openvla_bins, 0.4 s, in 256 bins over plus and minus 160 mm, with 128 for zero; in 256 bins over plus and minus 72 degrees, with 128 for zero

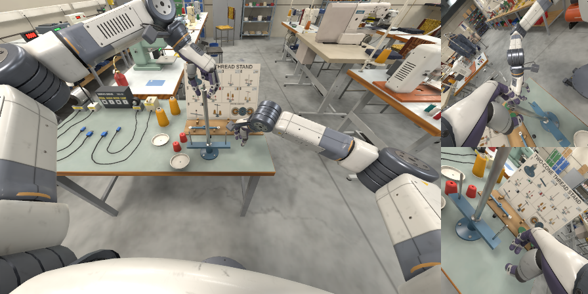R 88 -30 640, 0 67 75, -29 -71 64, 28, tips 15 25 124, 24 69 126, 6 68 125, -10 40 66, -21 39 60. L -55 -182 492, -1 66 75, -98 -15 12, 21, tips 16 -29 124, 24 -65 125, 6 -65 125, -10 -41 60, -21 -40 54. Camera 557, 0 -67 -74

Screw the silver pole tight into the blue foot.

128 128 128 128 128 128 74 128 128 128 128 128 128 128 128 128 128 128 128 128 128 128 128 128 128 129 77 72 53 128 128 128 128 129 128 128 129 128 128 127 131 128 128 131
